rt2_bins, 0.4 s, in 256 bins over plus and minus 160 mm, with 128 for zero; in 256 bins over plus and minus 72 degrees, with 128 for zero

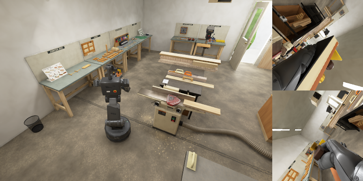R 496 31 1161, 88 45 16, 44 -90 7, 0, tips 17 48 116, 21 53 124, 5 35 119, -11 42 118, -27 54 109. L 581 -49 1098, 19 -42 88, -36 81 47, 28, tips 50 -106 74, 27 -143 97, 4 -153 102, -18 -145 98, -40 -122 85. Base. Camera -1601 -321 2289, 80 -3 -59, -4 -100 -1

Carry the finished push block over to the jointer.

0 128 128 128 128 128 128 255 128 128 128 128 128 128 128 128 128 128 128 128 128 128 128 128 128 128 128 128 128 182 128 128 128 128 128 128 128 128 128 128 128 128 128 128 128 127 125 128
